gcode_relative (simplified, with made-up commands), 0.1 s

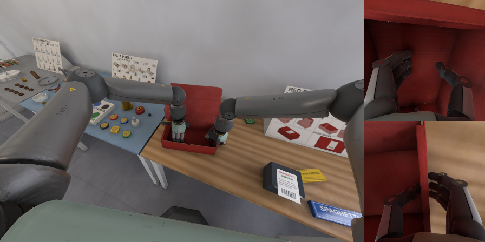R 542 -120 28, 28 -2 -96, -1 -100 2, 10, tips 0 -12 140, 23 16 145, 0 16 145, -23 14 144. L 558 83 25, 15 0 -99, 99 -1 15, 50, tips 0 34 145, 23 -33 147, 0 -34 146, -23 -34 147. Base. Camera 130 9 627, 66 9 -74, 14 -99 0

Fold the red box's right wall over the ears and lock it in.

T1 G91 G1 X0.2 Y0.7 Z1.9 A0.0 B0.0 C0.0 S35.6
T1 M100 (thumb) 0.0 -9.5 2.1
T1 M100 (index) 0.0 4.9 1.1
T1 M100 (middle) 0.0 4.7 1.0
T1 M100 (ring) 0.0 4.6 1.0
T2 G91 G1 X0.0 Y0.0 Z0.0 A0.0 B0.0 C0.0 S55.7
